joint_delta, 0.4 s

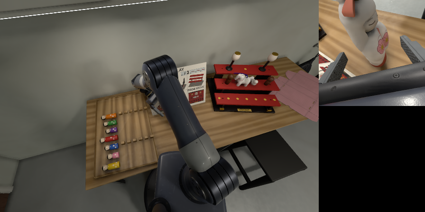R joints -36 68 64 -24 102 -21, 426 160 168, -38 -76 -53, -90 44 0, 104. Torso joints 573. Base. Head 6 57. Camera 11 162 825, 54 6 -84, 10 -99 0

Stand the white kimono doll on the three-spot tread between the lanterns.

R502499509500492503500
